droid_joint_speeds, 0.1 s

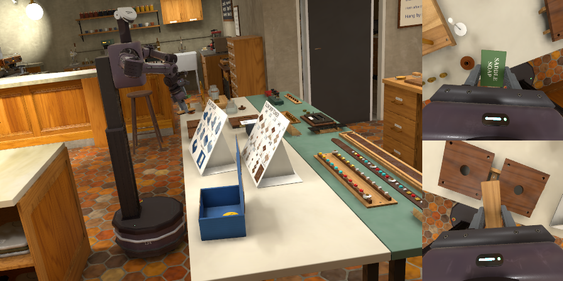R joints 70 81 -87 136 -64 -22 114, 367 -238 162, 28 13 -95, 42 -91 0, 37. L joints 82 81 -98 136 -63 -21 114, 366 244 161, 27 -14 -95, -42 -91 1, 51. Torso joints 860. Base. Camera 404 -2578 687, 4 95 -30, 99 -8 -11

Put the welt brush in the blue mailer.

[0.00, 0.01, 0.00, 0.00, 0.01, 0.01, -0.02, 0.71, 0.00, -0.01, 0.00, 0.00, -0.01, -0.01, 0.02, 0.58, 0.000, -0.008, -0.096, 0.00]
